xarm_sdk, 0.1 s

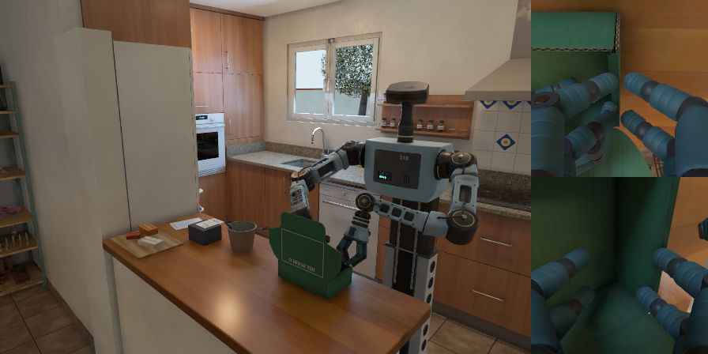R 540 -20 1000, 4 56 -83, -4 83 56, 50, tips 18 -31 131, 19 35 132, -19 23 130, -19 -31 131. L 471 24 1038, 41 -2 -91, -1 100 -2, 4, tips 19 11 129, 19 -9 128, -19 -9 129, -19 9 129. Base. Camera 1491 662 1627, -67 -70 -23, -72 69 -1
right.set_servo_cartesian([540.2, -19.7, 999.7, 145.8, 3.0, -179.4])
right.set_gripper_position(380)
right.move_thumb(18.5, -31.2, 131.5)
right.move_index(18.6, 35.0, 131.6)
right.move_middle(-18.6, 22.5, 129.8)
right.move_ring(-18.6, -31.2, 131.4)
left.set_servo_cartesian([471.2, 24.1, 1038.3, -178.7, 24.0, -179.0])
left.set_gripper_position(31)
left.move_thumb(18.7, 11.0, 129.4)
left.move_index(18.6, -9.2, 128.0)
left.move_middle(-18.6, -8.9, 128.7)
left.move_ring(-18.6, 9.0, 128.6)
base.move(0.0, 0.0, 0.0)

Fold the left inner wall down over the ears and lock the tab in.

right.set_servo_cartesian([540.3, -19.6, 988.2, 148.0, 3.4, -179.4])
right.set_gripper_position(264)
right.move_thumb(18.4, -31.4, 131.5)
right.move_index(18.6, 7.4, 126.6)
right.move_middle(-18.6, 30.3, 131.1)
right.move_ring(-18.6, -31.1, 131.5)
left.set_servo_cartesian([475.6, 31.0, 1039.1, -180.8, 23.8, -179.1])
left.set_gripper_position(116)
left.move_thumb(18.7, 15.8, 131.3)
left.move_index(18.6, -15.8, 131.0)
left.move_middle(-18.6, -16.5, 131.2)
left.move_ring(-18.6, 15.6, 130.9)
base.move(0.0, 0.1, 0.0)
